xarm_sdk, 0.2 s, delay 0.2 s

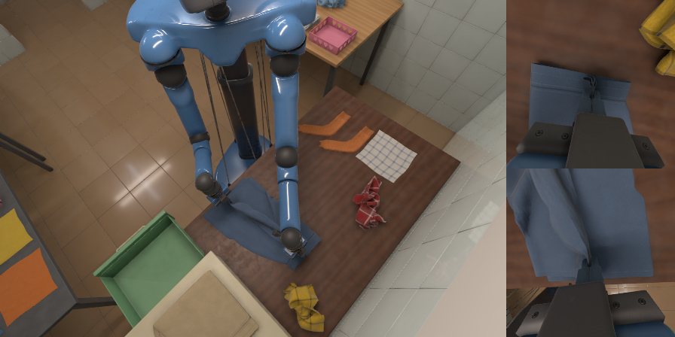R 459 -76 73, 7 25 -96, 69 -71 -14, 4. L 695 227 33, 9 17 -98, 68 -73 -7, 6. Base. Camera 842 123 1232, -43 -6 -90, 5 100 -8
right.set_servo_cartesian([459.1, -75.8, 72.5, -172.0, -13.1, 42.1])
right.set_gripper_position(36)
left.set_servo_cartesian([695.4, 227.0, 33.2, -176.0, -10.6, 42.0])
left.set_gripper_position(52)
base.move(0.0, 0.0, 0.0)

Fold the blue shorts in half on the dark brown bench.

right.set_servo_cartesian([483.8, -106.1, 45.2, -166.2, -9.5, 41.9])
right.set_gripper_position(33)
left.set_servo_cartesian([699.5, 220.9, 29.2, -173.1, -13.8, 41.9])
left.set_gripper_position(36)
base.move(0.1, -0.1, 0.0)
